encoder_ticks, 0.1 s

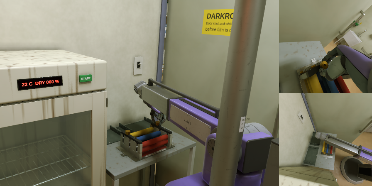R joints 7 88 289 -30 -110 123, 747 -186 113, 1 0 -100, -71 -70 -1, 20, tips 16 29 122, 24 64 123, 6 64 122, -8 29 64, -17 31 56. Torso joints 695. Base. Camera -357 568 652, 84 -47 -26, -48 -88 5
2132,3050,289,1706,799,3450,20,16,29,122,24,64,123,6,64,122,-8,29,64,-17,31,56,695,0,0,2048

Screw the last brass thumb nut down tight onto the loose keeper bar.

2140,3051,303,1738,751,3524,5,17,46,116,22,55,121,6,59,120,-8,29,63,-17,31,57,695,0,0,2048
